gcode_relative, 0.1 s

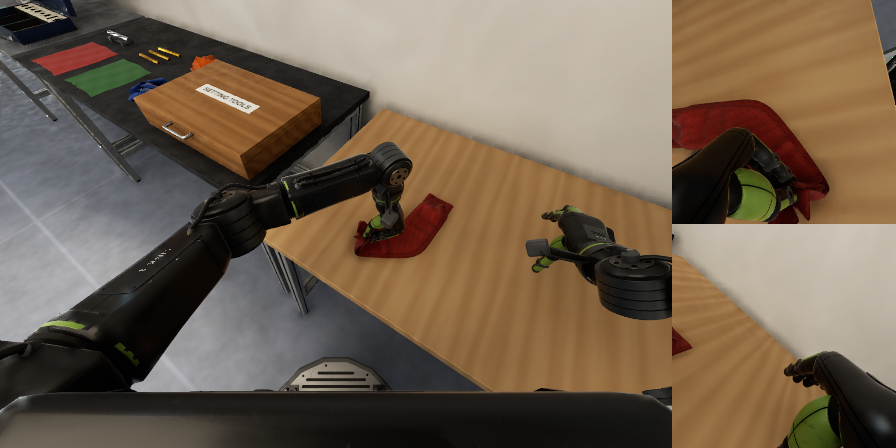R 373 -437 935, 31 -15 -94, 85 -40 35, 96, tips 15 -12 123, 21 105 124, 4 106 125, -12 107 122, -28 105 102. L 443 -87 849, 5 52 -85, 8 85 52, 0, tips 15 -40 125, 21 -53 126, 4 -52 125, -13 -47 122, -28 -49 109. Base. Head 0 54. Camera 95 -4 1388, 58 0 -81, 0 -100 0

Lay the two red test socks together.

T1 G91 G1 X0.0 Y0.0 Z0.0 A0.0 B0.0 C0.0 S95.7
T2 G91 G1 X-0.1 Y-4.3 Z-2.6 A2.2 B-0.1 C0.0 S0.0
